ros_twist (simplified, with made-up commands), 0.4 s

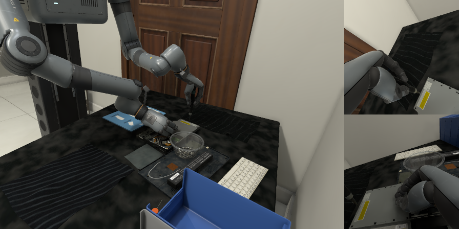R 471 158 533, 25 74 -63, 95 -32 1, 0, tips 17 42 122, 24 53 125, 6 44 71, -13 41 63. L 482 271 623, -6 4 -100, -49 -87 0, 8, tips 16 -34 123, 24 -58 124, 6 -59 124, -14 -43 56. Base. Camera 883 -468 960, -50 74 -44, 81 59 7

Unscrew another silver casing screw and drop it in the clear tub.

right_twist: {linear: {x: 0.000, y: 0.000, z: 0.000}, angular: {x: 0.00, y: 0.00, z: 0.00}}
right_gripper: {position: 0.000}
right_thumb: {thumb_x: 0.000, thumb_y: 0.000, thumb_z: 0.000}
right_index: {index_x: 0.000, index_y: 0.000, index_z: 0.000}
right_middle: {middle_x: 0.000, middle_y: 0.000, middle_z: 0.000}
right_ring: {ring_x: 0.000, ring_y: 0.000, ring_z: 0.000}
left_twist: {linear: {x: 0.004, y: -0.002, z: 0.002}, angular: {x: -0.07, y: 0.06, z: -2.09}}
left_gripper: {position: 0.000}
left_thumb: {thumb_x: 0.000, thumb_y: 0.000, thumb_z: 0.000}
left_index: {index_x: 0.000, index_y: 0.000, index_z: 0.000}
left_middle: {middle_x: 0.000, middle_y: 0.000, middle_z: 0.000}
left_ring: {ring_x: 0.000, ring_y: 0.000, ring_z: 0.000}
cmd_vel: {linear: {x: 0.000, y: 0.000}, angular: {z: 0.000}}
